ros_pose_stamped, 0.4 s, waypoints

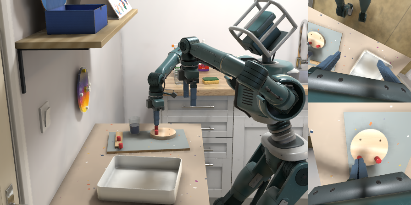R 484 -177 67, 1 1 -100, -13 99 1, 2. L 404 166 277, 0 0 -100, 0 100 0, 110. Base. Camera 778 1783 766, -14 -95 -29, -99 15 -2
right_pose: {position: {x: 0.4839, y: -0.1765, z: 0.0671}, orientation: {x: -0.064, y: 0.998, z: 0.004, w: 0.004}}
right_gripper: {position: 0.0016}
left_pose: {position: {x: 0.4039, y: 0.1657, z: 0.2771}, orientation: {x: -0.001, y: 1.000, z: 0.000, w: 0.000}}
left_gripper: {position: 0.1100}
base: {forward: 0.0000, left: 0.0000, turn_left: 0.000}

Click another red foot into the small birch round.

right_pose: {position: {x: 0.4862, y: -0.1772, z: 0.0637}, orientation: {x: -0.064, y: 0.998, z: 0.003, w: 0.006}}
right_gripper: {position: 0.0004}
left_pose: {position: {x: 0.4041, y: 0.1655, z: 0.2769}, orientation: {x: -0.001, y: 1.000, z: 0.000, w: 0.000}}
base: {forward: -0.0001, left: 0.0002, turn_left: 0.000}
